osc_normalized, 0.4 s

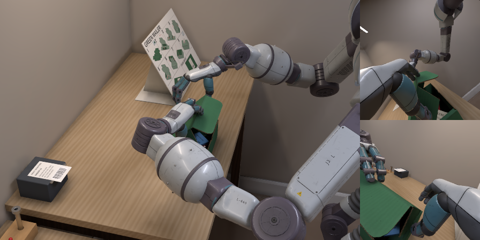R 663 -113 130, 15 34 -93, 93 27 25, 75, tips 21 10 153, 30 106 155, 6 106 155. L 617 84 155, -14 -59 -79, 17 77 -61, 106, tips 22 4 153, 31 -124 153, 6 -122 154. Base. Camera 327 1342 1028, 21 -81 -54, -97 -26 1

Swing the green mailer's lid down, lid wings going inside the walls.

[-0.223, 0.000, 0.274, -0.146, 0.234, -0.087, -0.08, 0.001, 0.031, 0.000, 0.000, -0.038, 0.000, 0.000, -0.034, 0.000, 0.002, 0.008, -0.009, 0.000, 0.000, 0.000, -0.78, -0.006, 0.007, -0.002, 0.009, -0.042, -0.005, 0.000, 0.000, 0.000, 0.000, 0.000, 0.000]
